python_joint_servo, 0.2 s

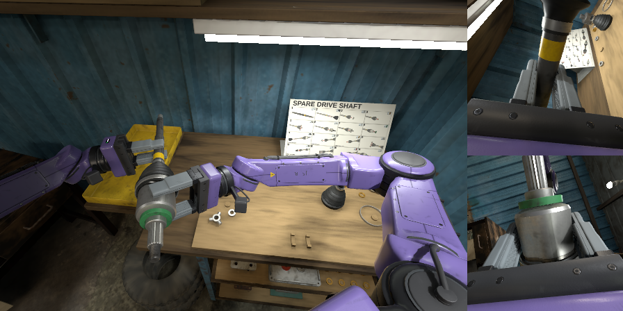R joints 75 58 91 122 25 -45 -9, 382 13 367, -16 97 20, 9 -18 98, 69. L joints 100 33 65 78 43 -70 5, 558 -15 346, -15 -99 0, -11 2 -99, 25. Torso joints 836. Base. Head -23 45. Camera 128 -32 714, 65 -28 -71, -40 -92 0
right.servo_j([1.317, 1.010, 1.587, 2.125, 0.434, -0.787, -0.158])
right.gripper.move(0.069)
left.servo_j([1.741, 0.569, 1.129, 1.353, 0.749, -1.220, 0.093])
left.gripper.move(0.025)
torso.move(0.836)
base.move(0.000, 0.000, 0.000)
head.move(-0.409, 0.785)

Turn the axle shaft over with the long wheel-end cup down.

right.servo_j([1.288, 0.992, 1.567, 2.088, 0.338, -0.830, -0.298])
right.gripper.move(0.059)
left.servo_j([1.726, 0.582, 1.164, 1.362, 0.716, -1.214, -0.084])
left.gripper.move(0.015)
head.move(-0.407, 0.785)
